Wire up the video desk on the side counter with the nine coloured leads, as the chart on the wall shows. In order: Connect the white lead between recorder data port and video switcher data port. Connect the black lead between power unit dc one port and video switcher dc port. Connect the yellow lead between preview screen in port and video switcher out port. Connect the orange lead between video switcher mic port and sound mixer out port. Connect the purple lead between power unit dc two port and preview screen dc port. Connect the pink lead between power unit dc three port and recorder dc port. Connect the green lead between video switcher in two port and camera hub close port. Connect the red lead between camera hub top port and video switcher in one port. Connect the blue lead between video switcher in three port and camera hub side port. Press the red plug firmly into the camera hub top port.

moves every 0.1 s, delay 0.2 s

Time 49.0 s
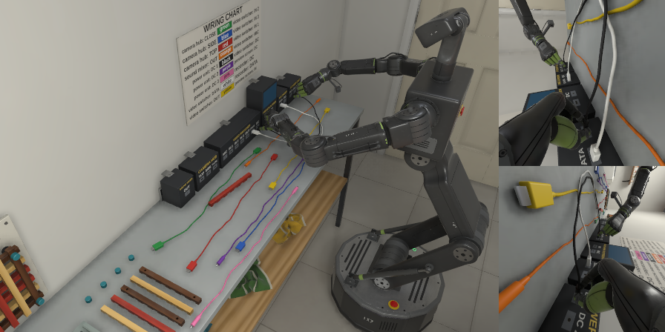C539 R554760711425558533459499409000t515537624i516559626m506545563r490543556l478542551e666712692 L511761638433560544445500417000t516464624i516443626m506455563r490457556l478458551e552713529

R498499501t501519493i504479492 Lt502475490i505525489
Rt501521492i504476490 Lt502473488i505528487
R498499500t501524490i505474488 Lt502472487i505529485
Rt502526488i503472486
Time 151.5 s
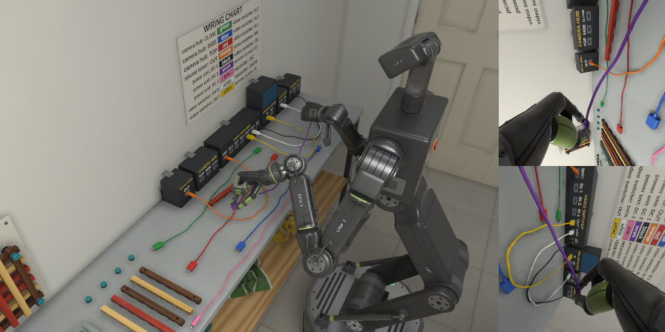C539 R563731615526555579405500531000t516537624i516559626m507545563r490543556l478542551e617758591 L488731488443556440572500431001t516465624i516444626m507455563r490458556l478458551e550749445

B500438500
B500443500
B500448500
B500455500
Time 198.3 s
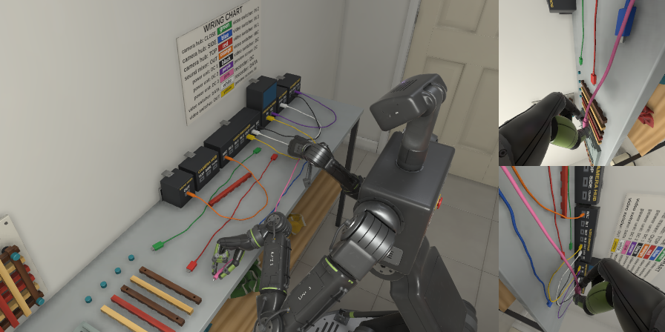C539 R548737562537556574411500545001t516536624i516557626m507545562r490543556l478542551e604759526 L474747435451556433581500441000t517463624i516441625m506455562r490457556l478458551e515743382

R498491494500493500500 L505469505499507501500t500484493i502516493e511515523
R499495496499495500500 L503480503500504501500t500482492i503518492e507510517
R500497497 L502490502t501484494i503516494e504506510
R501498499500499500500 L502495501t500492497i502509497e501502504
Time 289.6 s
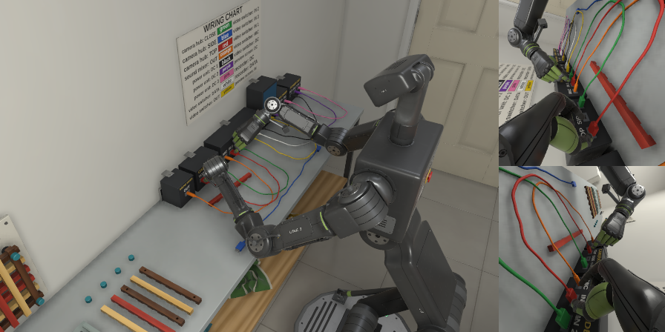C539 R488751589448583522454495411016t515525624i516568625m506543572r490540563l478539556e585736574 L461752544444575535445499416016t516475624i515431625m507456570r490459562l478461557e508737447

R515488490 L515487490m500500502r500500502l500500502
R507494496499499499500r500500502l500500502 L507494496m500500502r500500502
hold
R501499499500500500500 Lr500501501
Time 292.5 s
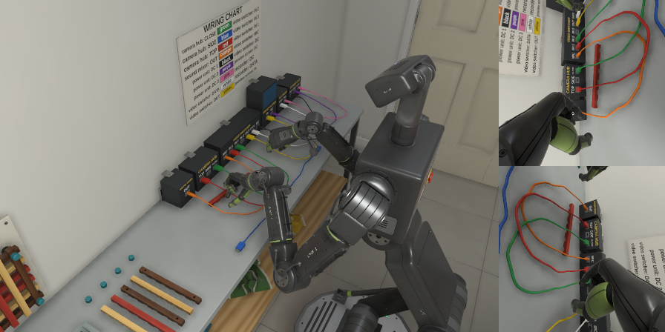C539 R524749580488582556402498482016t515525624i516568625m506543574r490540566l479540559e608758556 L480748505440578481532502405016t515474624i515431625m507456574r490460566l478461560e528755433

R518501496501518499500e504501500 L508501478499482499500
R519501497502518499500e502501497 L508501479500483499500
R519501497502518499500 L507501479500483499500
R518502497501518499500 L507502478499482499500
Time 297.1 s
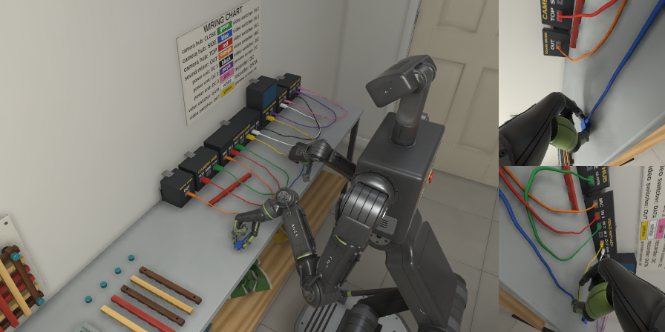C539 R549762576531580552414500551016t515525624i516568625m506543574r490540566l479540559e618763543 L488769477465573442586501449005t515465623i519436625m507456566r490459559l479459554e547762427

Lt505479492m500499498
hold
Lr500499499l500500499
hold
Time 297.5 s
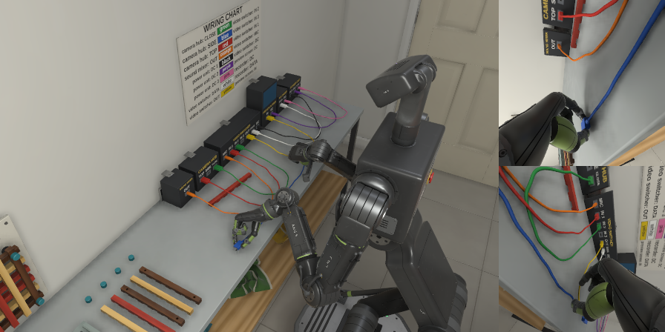C539 R549762576531580552414500551016t515525624i516568625m506543574r490540566l479540559e618763543 L488769477465573442586501449005t514466623i519436625m507455564r490458557l478458552e547762427

L502500500
L502497499t505478491
L500489496
L497479491t505483494i498519493m500500499e496499502
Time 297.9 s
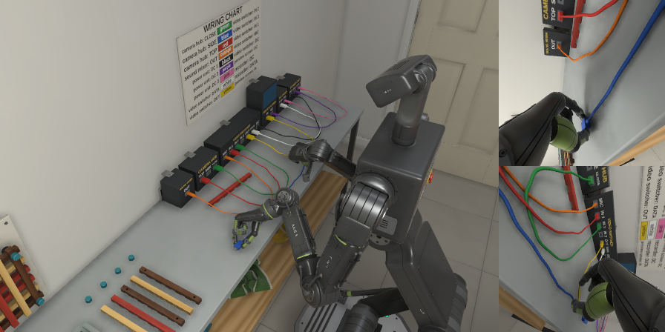C539 R549762576531580552414500551016t515525624i516568625m506543574r490540566l479540559e618763543 L488769477465573441586500449005t515466623i520436625m507455563r490457556l478458551e547762427

L493474486t505492498i497511497e500500504
L491474482i497510497e498499501
L489479478t502491497e501500498
L487486474t500491497i501508498e504501495
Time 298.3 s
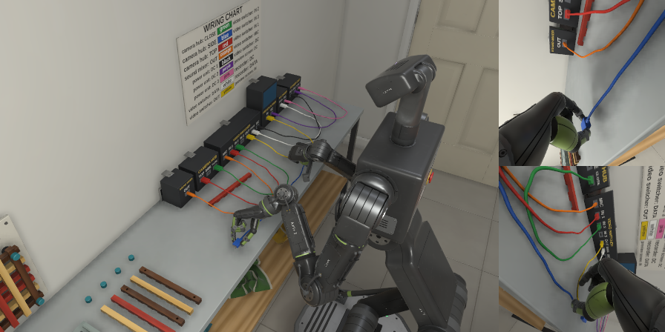C539 R549762576531580552414500551016t515525624i516568625m506543574r490540566l479540559e618763543 L486760472465573442586500449006t518467623i515436625m507455562r490457556l478458551e546762428

L487491473t499488496i502511497e502500488
L487493472t499486495i502514495e498498481
L487495472e497497479
L486495472t499492498i501509498
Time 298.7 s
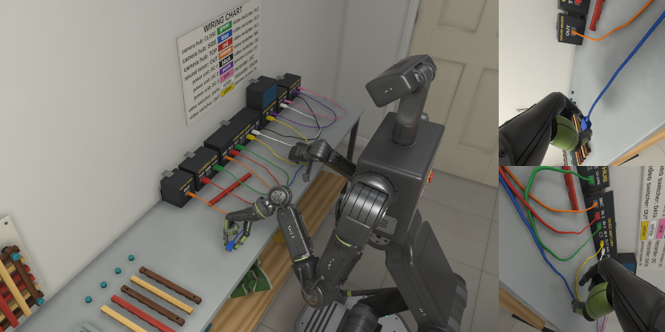C539 R549762576531580552414500551016t515525624i516568625m506543574r490540566l479540559e618763543 L481755463465573442586500449007t519467623i515436625m507455562r490457556l478458551e547762425

L487495473
L488495475
L491496481
L494497488t499491497
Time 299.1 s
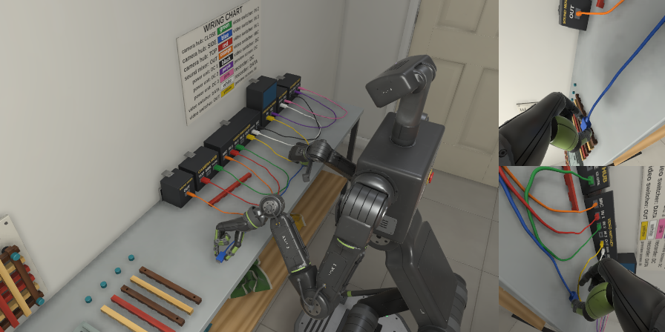C539 R549762576531580552414500551016t515525624i516568625m506543574r490540566l479540559e618763543 L474753449465573441586500449007t517467623i515436625m507455562r490457556l478458551e545760415

L497497494t499489497i502511497
L500498498
hold
hold
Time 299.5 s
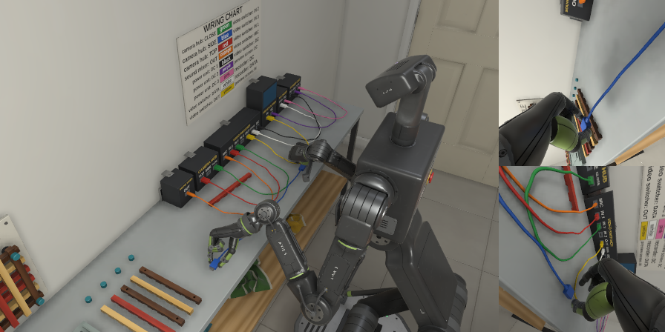C539 R549762576531580552414500551016t515525624i516568625m506543574r490540566l479540559e618763543 L471752444465573441586500449007t516467623i515436625m507455562r490457556l478458551e545759412

hold
hold
hold
hold
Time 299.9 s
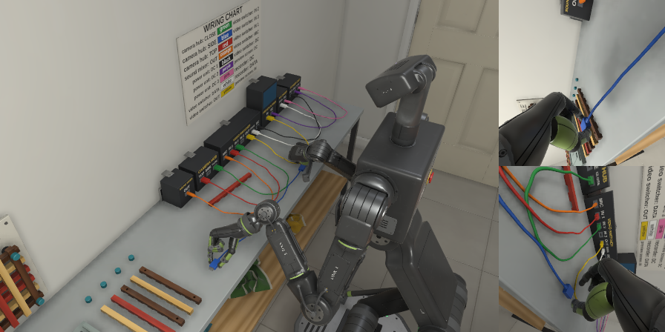C539 R549762576531580552414500551016t515525624i516568625m506543574r490540566l479540559e618763543 L471752444465573441586500449007t516467624i515436625m507455562r490457556l478458551e545759412

hold
R501503502502499499500
R501507504504499498500
R501511504505499497500
R500514503505499497500
R501513501504499498500
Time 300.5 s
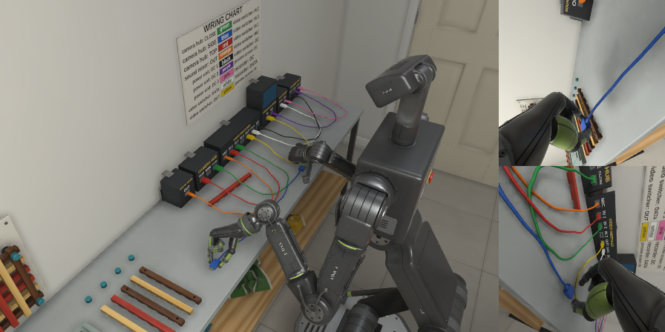C539 R549764577532577555414500550016t515525624i516568625m506543574r490540566l479540559e620763544 L471752444465573441586500449007t516467624i515436625m507455562r490457556l478458551e545759412

R501509500
R501505500
R501503500
R501502500t500501500
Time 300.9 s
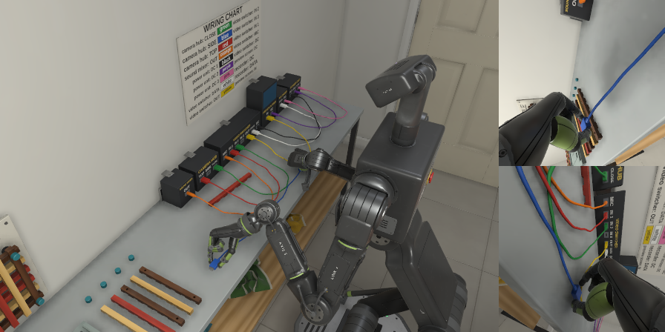C539 R549769578534573559413500549016t515525624i516568625m506543574r490540566l479540559e622763544 L471752444465573441586500449007t516467624i515436625m507455562r490457556l478458551e545759412

Rt500506499i500496499m500500499r500500499l500500499
Rt501510498i501492498m500500497r500500497l500500497 Lt499490497i501512496
Rt501511498i501490498
Rt501507499i501493499m500500497r500500497
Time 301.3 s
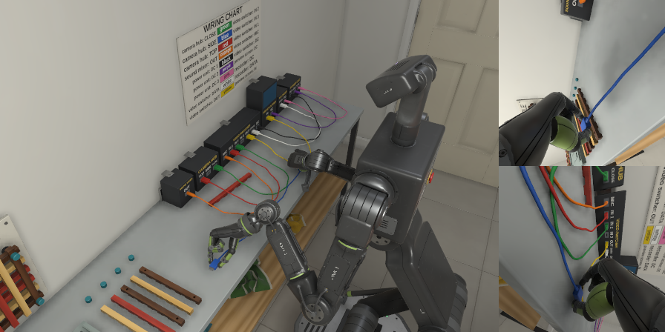C539 R549770578533573560413500549013t514527624i515568625m506543573r490540565l479540559e623763544 L471752444465573441586500449007t516467624i515436625m507455562r490457556l478458551e545759412

Rt501500500i500499500m500500497r500500497l501501498
Rt501495501i500503501m500500497l500500498
Rm500500499r500501499l500500499
Rm500500502r500500502l500499502
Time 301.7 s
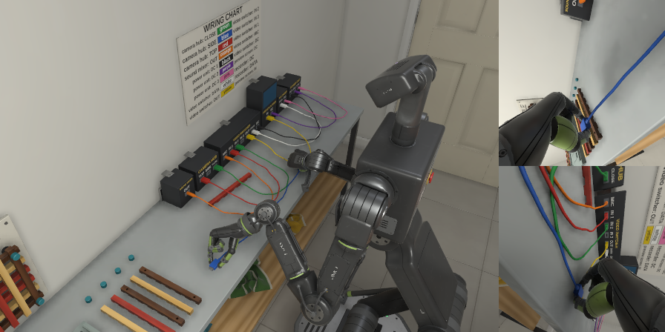C539 R549770578533573560413500549007t514532623i515565624m506543570r490540562l479540556e623763544 L471752444465573441586500449007t514467624i515436625m507455562r490457556l478458551e545759412

Rm500500503r500500503
Rt501498500m500500503l500500503
Rm500500503r500500502
Rt501501500i500501500
Rt501509498i501493498m500501500
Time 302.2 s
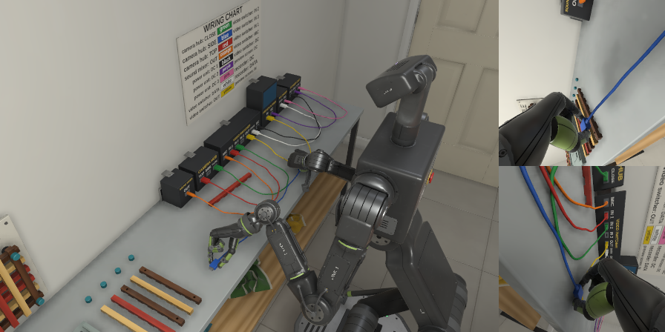C539 R549770578533573560413500549012t514527624i515565625m507543572r490540564l478540558e623763544 L471752444465573441586500449007t514467624i515436625m507455562r490457556l478458551e545759412

R501501501t502519495i502484495m500500498r500500498l501500498
Rt503527490i504475490m500500497r500500497
Rt503524491i504476491m500500497
Rm500500497r500500497l500500498
Rm500500497l500500498
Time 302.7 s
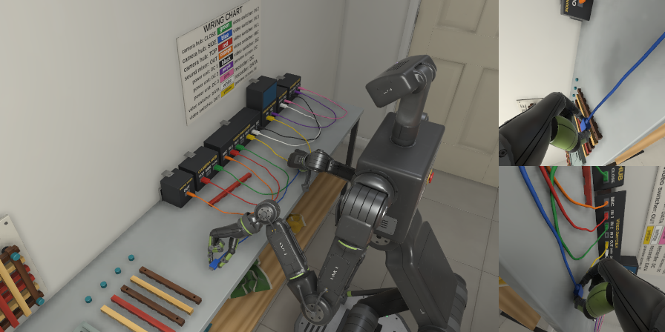C539 R549770578533573560413500549005t515533623i515563624m507543570r490540562l479540557e623763544 L471752444465573441586500449007t514467624i515436625m507455562r490457556l478458551e545759412

Rm500500497r500500497l500500498
Rm500500497r499500497l500501498
hold
Rm500500497r500501498l500501498
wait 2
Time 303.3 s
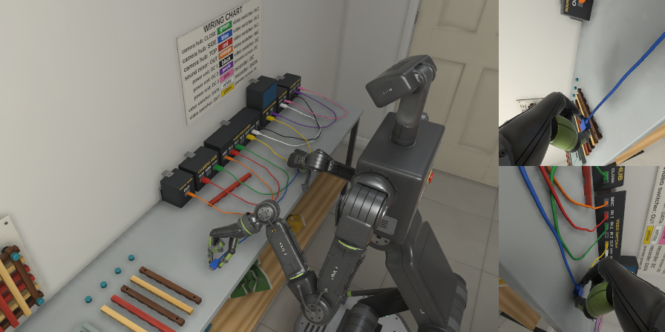C539 R549770578533573560413500549005t515533623i515563624m507544564r490541557l478541552e623763544 L471752444465573441586500449007t514467624i515436625m507455562r490457556l478458551e545759412

R501497500m500501499r500501499l500501499 L501496500
R501492500 L501492501
R500482500t503520493i504480493r499501499l500501499 L501484502500501500500
R498472498500498500500t502511496i502487496m500501499r499501499e484498507 L501477504500502500500
R494461496500495500500t501508498i501491498e477496510 L501474507500504500500
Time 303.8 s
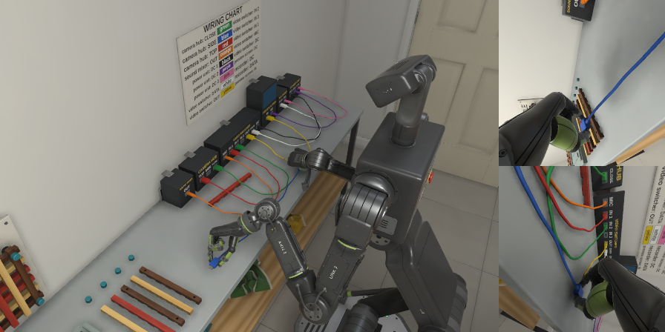C539 R549766578534573559413500549006t515533623i515563624m507544563r490542557l478542551e621763544 L471749445465573442586500448007t514467624i515436625m507455562r490457556l478458551e542759413

R491454495501493500500i501491497r500501499 L501476511500507500500
R488453495501490500500 L500482516500511500500
R486456496500486499500t501511497i502489497m500500501 L501487521500514500500
R487460500501484499500 L502486526500516500500
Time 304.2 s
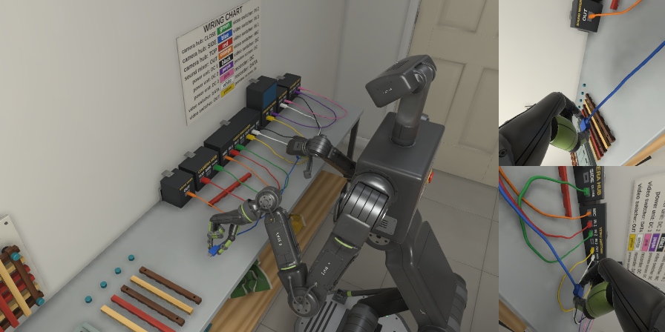C539 R544748576526573563408499539007t515532624i516563624m507545562r490543556l478542551e608761548 L471739450459573446579499439007t514467624i515436625m507455562r490457556l478458551e534756417

R489465503501483500500t501513497i501488497 L503484530500517500500t502489497i502511497
R490472506500483500500t502515495i502485495 L505481533500518500500
R491476509500482500500t502518494i502482494e491489519 L506478536501518500500
R492478511501482500500t503520493i504480493e496487525 L506477537501518500500t501488496i502512496
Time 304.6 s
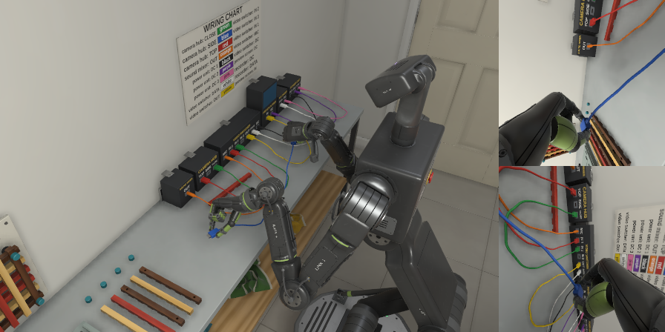C539 R539734576512572568402500518007t515532624i515563625m507545563r490543556l478542551e600757553 L471734461448573455564499423007t515467624i515436625m507455562r490457556l478458551e530755421

R492478511501482500500t503523492i504477491e497487525 L507477537500518500500t501485495i502515495
R491479511500482500500t503525490i505475489e497485524 L507478537500518499500t501489497i502511497
R491481511499482499500 L506480539500518499500
R490484512498482499500 L506484543500518498500t501487496i502514496
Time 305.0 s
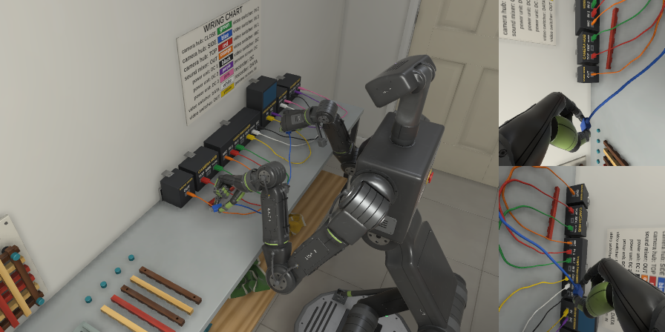C539 R533723582491571570401501486006t515533624i515563625m507545563r490543556l478542551e596750565 L473723480437573473538498407006t515467624i515436625m507455562r490457556l478458551e519749434

R488487513498482499500 L506487545500518497500t502484495i502517495
R487490514498482498500 L506490547501518496500t502481493i502519493e485483520
R487492515497482497500 L506492549500518495500t503478492i504522492e481479513
R486493515496482497500e501483521 L506492550500518495500t503476490i504524490e482477513
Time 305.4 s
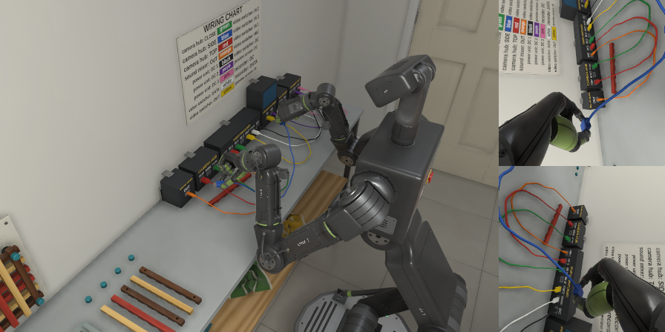C539 R527718587476573564407503463006t515533624i515562625m507545563r490543556l478542551e595746570 L475718498435575488515497401006t515467624i515437625m507455562r490457556l478458551e515744444

R486493515496482497500e502480523 L506492550501518495500t503475490i504525490e483475514
R487493515497483497500 L506493550501518495500e484474513
R486494515497483498500 L505494549500518496500i505525489e483471512
R486497514498483499500 L503497546501517497500e487474512
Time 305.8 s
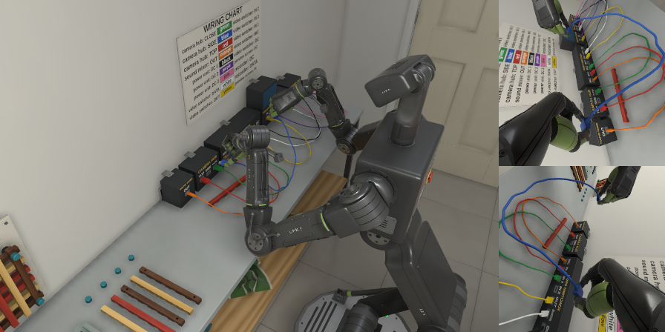C539 R520716594463578551423505436006t515533624i516562625m507545563r490543556l478542551e593736580 L478716524442581506484495401006t515467624i515437625m507455562r490457556l478458551e505731452

R486504513499484499500 L501504541502516498500e492482510
R486515512501486502500 L498516533503514500500e497493502
R487527510503488504500 L493528523504512503500
R488537508504491506500t503522492i504478492 L489538514505510506500
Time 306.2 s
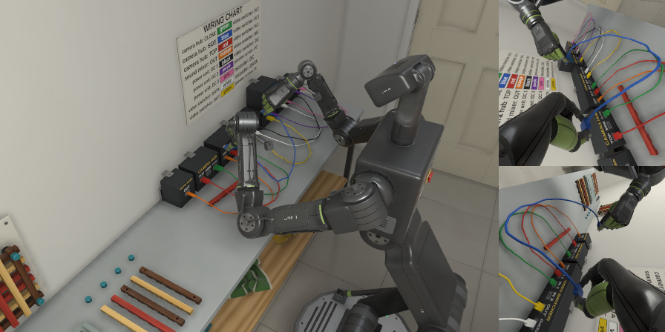C539 R512718600452579539441504419006t515533624i516562625m507545563r490543556l478542551e592732583 L479718544447582519461496408006t515467624i516437625m507455562r490457556l478458551e501722456

R488544507505493508500t502514496i502486496m500500499 L486545509505508508500
R488544506504495507500t502511496i501488496 L485545506505505507500
R488541506503496505500 L486543505504503505500
R488537506t502515495i501485495 L487539505
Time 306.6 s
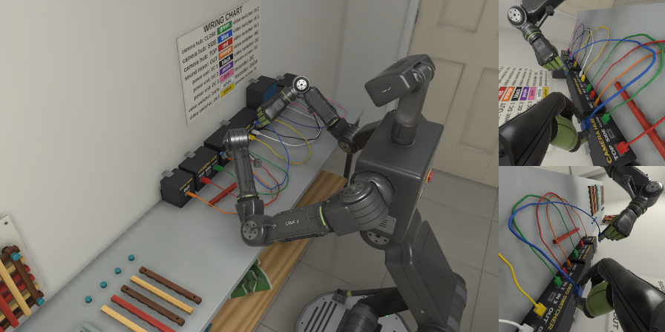C539 R506736604441572537451504413007t515532624i516563625m507545562r490543556l478542551e597740579 L473736550442576531450498413006t515467624i516437625m507455562r490457556l478458551e505731451

R489533506t502518494i502483494m500500501 L488534506501501501500
R490529505t502521493i503481493 L490530506
R492524504t503524491i504478491 L491525504t502482494i503518494
R495516502t503522492i504480492 L494516502t502484495i502515495
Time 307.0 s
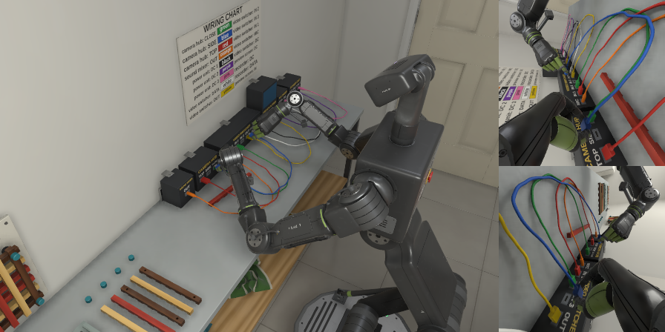C539 R501750607439570537452504412007t515532624i515562625m507545562r490543556l478542551e598742576 L468751553441574534448498414006t515467624i516437625m507455562r490457556l478458551e507734451

R497509501t502513496i502488496 L497510501t501489497i501510497
R499504500t501511497i501490497
R500500499501500500500
Rt501511497
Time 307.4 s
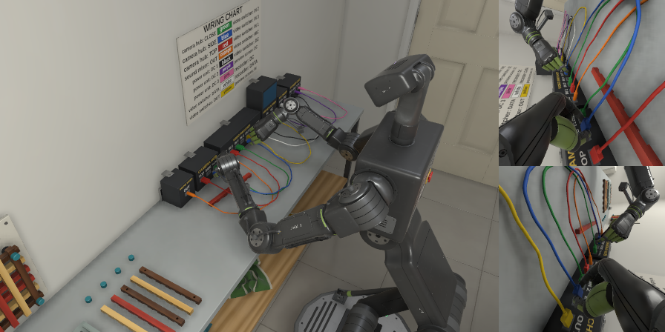C539 R499758609439570537452504412007t515532624i516563625m507545563r490543556l478542551e597743575 L465758554441574534448498414007t515468624i515437625m507455562r490457556l478458551e509736452

R501498499
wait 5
R501498498
hold
hold
R500498499
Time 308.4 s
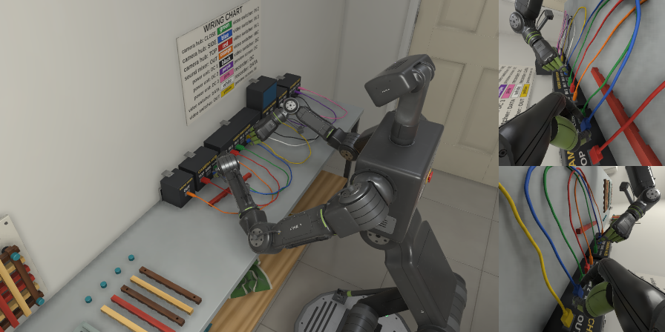C539 R499757608439570537452505412007t515532624i515563625m507545563r490543556l478542551e597743575 L465758554441574534448498414007t515468624i515437625m507455562r490457556l478458551e509736452

Re496501497
hold
hold
hold
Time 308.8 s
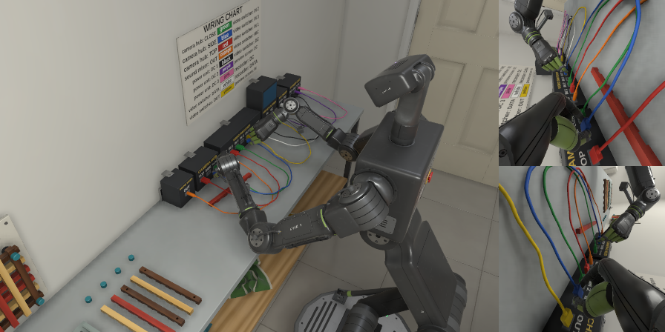C539 R499757609439570537452505412007t515532624i515563625m507545563r490543556l478542551e596743574 L465758554441574534448498414007t515468624i515437625m507455562r490457556l478458551e509736452

hold
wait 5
R499501500499500499500 L499501499
R496503501497500497500 L497503499499500499500
R493504502496501495500 L494504500
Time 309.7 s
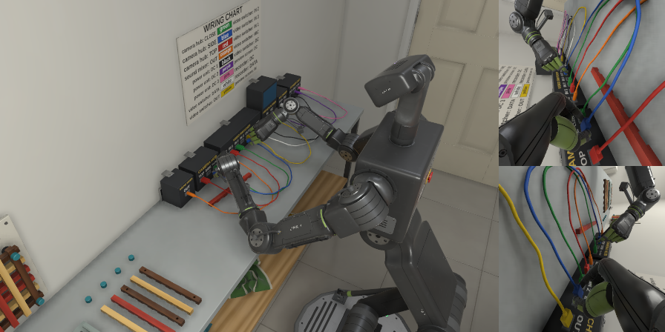C539 R499757609439570537452505412007t515532624i515563625m507545563r490543556l478542551e596743574 L465758554441574534448498414007t515468624i515437625m507455562r490457556l478458551e509736452

R492504502496501495500 L493505501499501500500
R493502502 L494502502
R495500503 L495499502500500500500
R497498502 L496499501
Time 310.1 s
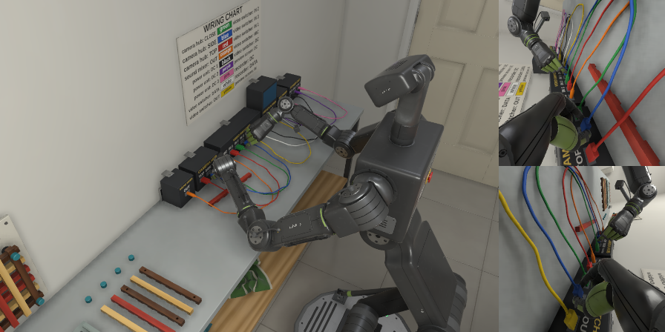C539 R496760610444576533452503412007t515532624i515563625m507545563r490543556l478542551e591740575 L463760555442575533448497415007t515468624i515437625m507455562r490457556l478458551e508735454

R497498501 L496499501
R496498502t500513496i502488496 L496499501
R496499502t500515495i502485495 L495499501t501486495i502513496
R496499502t500518494i503483494 Lt501483494i503516495
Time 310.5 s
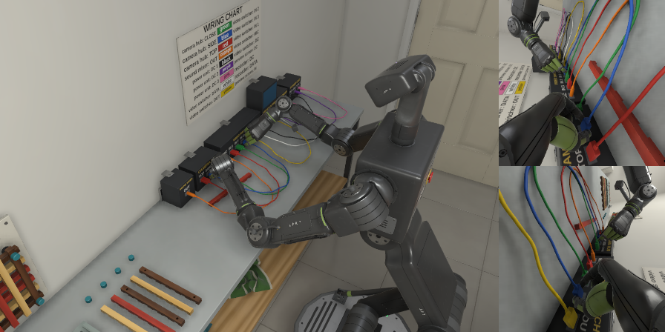C539 R494760611444576533452503412007t515532624i515563625m507545563r490543556l478542551e589738576 L461760556442575533448497415007t515467624i515437625m507455562r490457556l478458551e508734455

R496499502t501521493i504480493 L495499500t500480493i503519493
Rt501523491i504478491 Lt501478492i504522492
Rt501526490i504475490 Lt501476490i504524490
Ri503475489 Lt501475490i505525490
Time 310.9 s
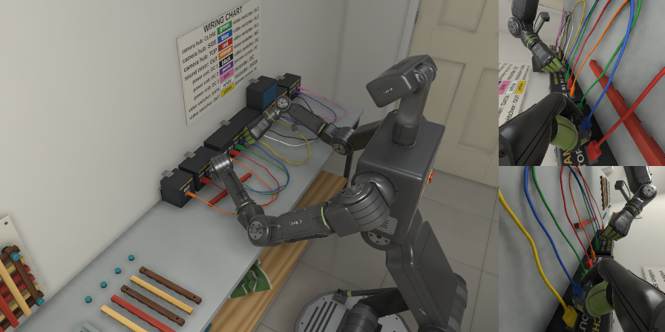C539 R494760611444576533452503412006t516532624i517562625m507545563r490543556l478542551e588737576 L461760556443575533448498415006t516467624i515437625m507455562r490457556l478458551e508733456

Rt501525490 Li503525489
hold
Lt506481493i487517492
Lt512489496i489513494
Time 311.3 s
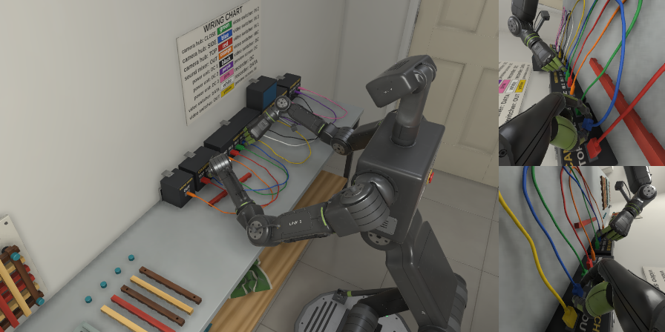C539 R494760611444576533452503412006t516533624i516562624m507545563r490543556l478542551e588737576 L459760556442575533448497415000t508459621i530444623m507455562r490457556l478458551e508732457

Lt510497499i490506497
Lt512492498i497516494
Lt507484494i499518493
Lt503479492i501520492
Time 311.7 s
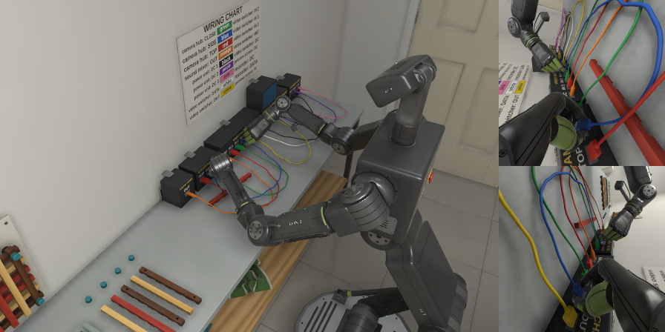C539 R494760611444576533452503412006t516533624i516562624m507545563r490543556l478542551e588737576 L460760556442575533448497415002t511464622i518439625m507455562r490457556l478458551e508733457

Lt502477491i503522491
Lt502476490i504524490
hold
Lt505481492i498520491
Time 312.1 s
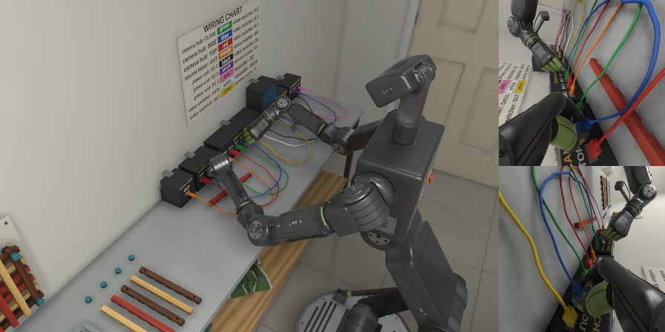C539 R494760611444576533452503412006t516533624i516562624m507545563r490543556l478542551e588737576 L460760556442575533448497415000t507462621i521439625m507455562r490457556l478458551e508733457

Rt499525490 Lt514493499i493509496
Lt515500502i493505498
Lt517494501i500512496
Lt511485496i501516494
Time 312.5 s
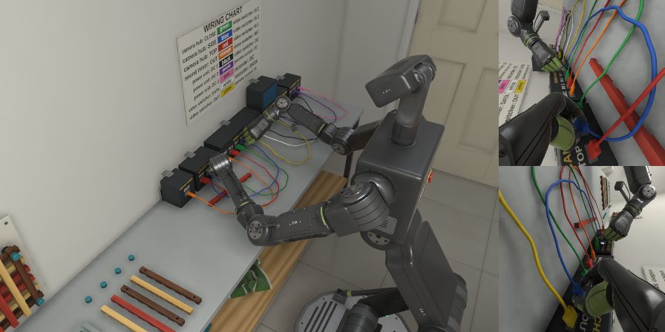C539 R494760611444576533452503412006t516533624i516562625m507545563r490543556l478542551e588737576 L460760556442575533448497415001t503462621i517439625m507455562r490457556l478458551e508733457

Lt504482494
Lt502481493
Lt503478492i503520493
Lt504475490i504523491
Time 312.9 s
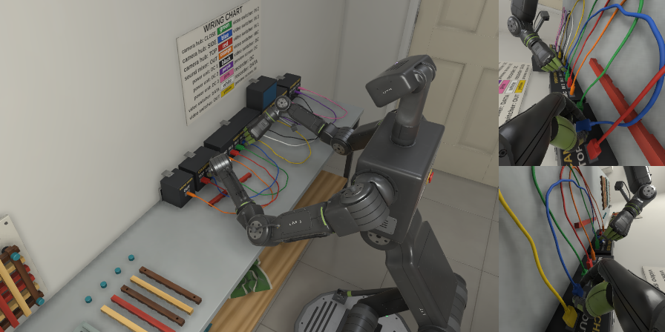C539 R494760611444576533452503412006t516533624i516562624m507545563r490543556l478542551e588737576 L460760556442575533448497415004t507465623i516438625m507455562r490457556l478458551e508733457

R497499501 L499499500t506473489i504526489
R496498501 L498499501t507475490
R495498501 L497499502i499523490
R494498502 L494498503t513478492i503525489
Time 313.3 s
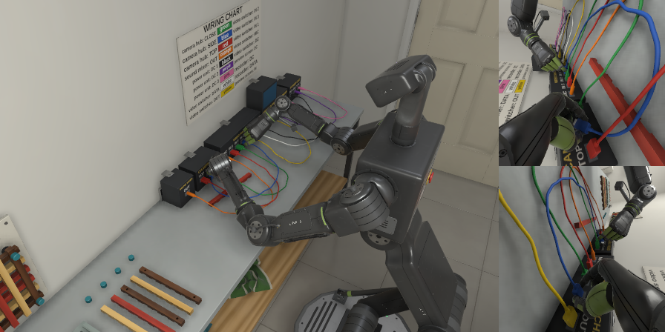C539 R494760611444576533452503412006t516533624i516562624m507545563r490543556l478542551e588737576 L460761556442575533448497415000t499461620i519439625m507455562r490457556l478458551e508733457

R493499502 L492498503
R492499503 L491499504
R491500504 L490499504
R491501505 L489499504t517477492i503526488
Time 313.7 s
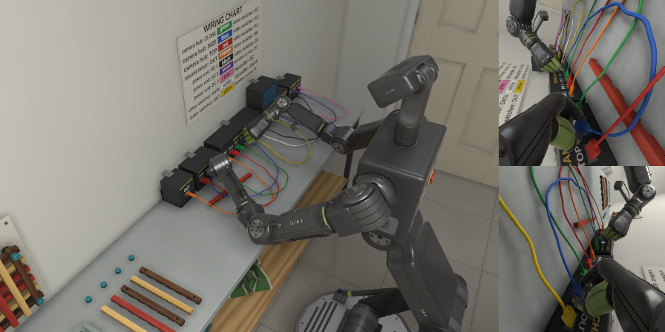C539 R493760611444576533452503412006t516533624i516562624m507545563r490543556l478542551e587735577 L460761556442575533448497415000t500462621i517439625m507455562r490457556l478458551e508732458

L489500504
R493500503500501500500 L489501504
R494500503
hold
